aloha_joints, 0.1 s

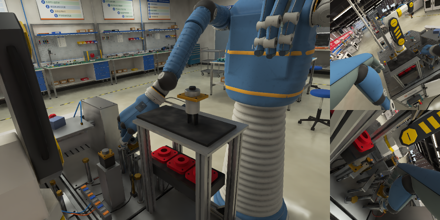R joints 98 -21 -11 54 -58 -23 61, 914 -176 1057, 4 -46 -89, 100 8 0, 21, tips 27 44 196, 28 109 199, 11 72 101, -18 68 90. L joints 153 36 29 112 -83 -42 61, 687 294 1449, 0 0 -100, -100 0 0, 154, tips 27 17 196, 37 -167 198, 7 -168 200, -22 -169 194. Torso joints 566. Camera 1330 512 1498, -63 -69 -35, -72 69 -6
[2.673, 0.635, 0.502, 1.952, -1.456, -0.726, 1.064, 1.00, 0.027, 0.017, 0.196, 0.037, -0.167, 0.198, 0.007, -0.168, 0.200, -0.022, -0.169, 0.194, 1.717, -0.375, -0.187, 0.945, -1.017, -0.404, 1.057, 0.13, 0.027, 0.044, 0.196, 0.028, 0.109, 0.199, 0.011, 0.072, 0.101, -0.018, 0.068, 0.090, 0.566]

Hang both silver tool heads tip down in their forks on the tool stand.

[2.671, 0.634, 0.501, 1.953, -1.458, -0.724, 1.066, 1.00, 0.027, 0.017, 0.196, 0.037, -0.167, 0.198, 0.007, -0.168, 0.200, -0.022, -0.169, 0.194, 1.690, -0.367, -0.191, 0.934, -1.065, -0.393, 1.106, 0.00, 0.028, 0.063, 0.192, 0.030, 0.090, 0.194, 0.011, 0.072, 0.101, -0.018, 0.068, 0.090, 0.568]
